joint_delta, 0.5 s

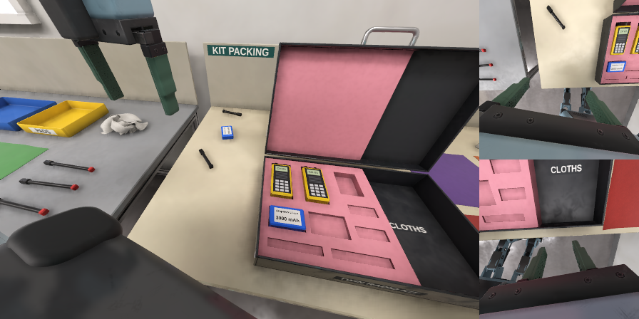R joints 128 69 -74 129 106 -106 37, 381 -307 160, 1 0 -100, 42 -91 0, 50. L joints 22 134 41 114 140 -93 45, 365 274 321, 0 0 -100, 0 -100 0, 110. Torso joints 341. Base. Head 25 44. Camera 210 32 425, 65 30 -70, 42 -91 0

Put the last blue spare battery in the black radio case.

R500500500501501500501500 L501499500501500500500500 B503508484
